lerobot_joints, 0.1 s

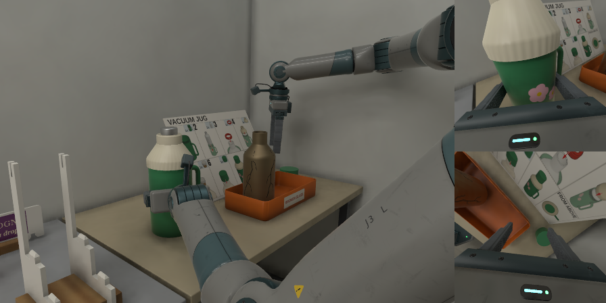R joints 88 83 -96 89 86 -79 -12, 506 -677 155, 5 -5 -100, 30 -95 7, 94. L joints 35 -2 -53 76 -152 23 -1, 704 -258 91, 59 -77 -24, -80 -61 0, 109. Torso joints 733. Camera 295 502 387, 31 -93 -21, -95 -31 0
{"right_j1.pos": 88.2, "right_j2.pos": 83.1, "right_j3.pos": -96.0, "right_j4.pos": 88.7, "right_j5.pos": 86.5, "right_j6.pos": -79.3, "right_j7.pos": -11.7, "right_grip.pos": 73, "left_j1.pos": 35.1, "left_j2.pos": -1.7, "left_j3.pos": -52.9, "left_j4.pos": 76.1, "left_j5.pos": -152.1, "left_j6.pos": 22.8, "left_j7.pos": -1.3, "left_grip.pos": 85, "t1.pos": 733.2}

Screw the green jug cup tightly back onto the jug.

{"right_j1.pos": 87.9, "right_j2.pos": 83.6, "right_j3.pos": -101.6, "right_j4.pos": 78.0, "right_j5.pos": 91.4, "right_j6.pos": -75.5, "right_j7.pos": -25.5, "right_grip.pos": 76, "left_j1.pos": 35.2, "left_j2.pos": -1.7, "left_j3.pos": -52.8, "left_j4.pos": 76.2, "left_j5.pos": -152.2, "left_j6.pos": 23.0, "left_j7.pos": -1.2, "left_grip.pos": 77, "t1.pos": 732.0}
